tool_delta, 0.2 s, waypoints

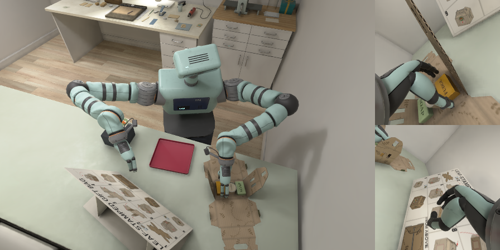R -191 699 384, 10 97 -21, 46 -23 -86, 11, tips 14 23 91, 14 56 91, 6 37 62. L 163 835 373, 0 100 -4, -6 4 100, 71, tips 12 3 104, 18 -81 105, 3 -81 105. Base. Camera 872, 2 76 65, 100 -2 0

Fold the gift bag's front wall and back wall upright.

R496508493502497504501t500500500i500500500m500500500 L500497459500500500501t500499500i500501500m500501500 B500500500
